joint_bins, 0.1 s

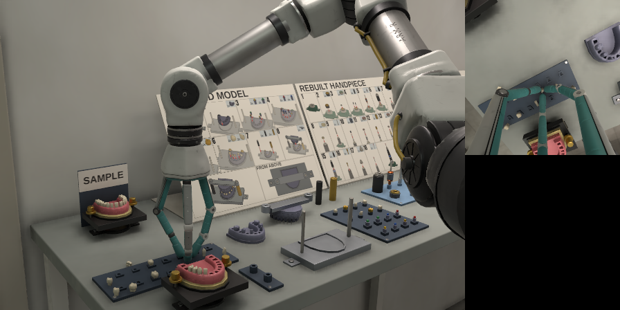R joints 10 128 -24 110 -58 59 28, 416 -465 21, 0 0 -100, -91 42 0, 9, tips 0 -11 200, 9 5 200, -10 6 200. Torso joints 213. Base. Camera 390 366 417, -6 -97 -25, -100 6 1

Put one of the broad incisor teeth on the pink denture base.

128 128 128 128 128 128 128 0 128 130 128 126 127 128 130 127 128 128 128 128 128
